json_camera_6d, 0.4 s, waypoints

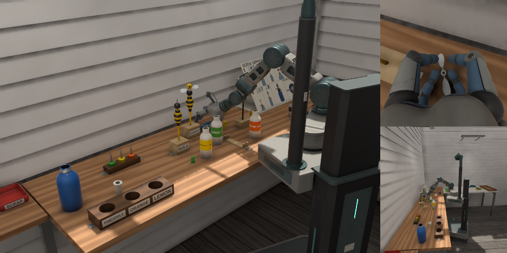R 60 -24 2066, -65 45 61, 75 30 58, 38, tips 0 -29 158, 29 0 157, 0 28 157, -28 0 157. Base. Camera 859, -3 -91 -41
{"arm": {"position": [0.060, -0.024, 2.066], "rotation": [-0.081, -0.837, 0.541, 0.753, 0.304, 0.584], "gripper": 0.038, "thumb": [0.000, -0.029, 0.158], "index": [0.029, 0.000, 0.157], "middle": [0.000, 0.028, 0.157], "ring": [-0.028, 0.000, 0.157]}, "base": [0.000, 0.000, 0.000]}

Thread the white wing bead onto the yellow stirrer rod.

{"arm": {"position": [0.062, -0.020, 2.066], "rotation": [-0.082, -0.837, 0.541, 0.754, 0.303, 0.583], "gripper": 0.024, "thumb": [0.000, -0.022, 0.157], "index": [0.022, 0.000, 0.157], "middle": [0.000, 0.021, 0.157], "ring": [-0.022, 0.000, 0.157]}, "base": [0.000, 0.000, 0.000]}
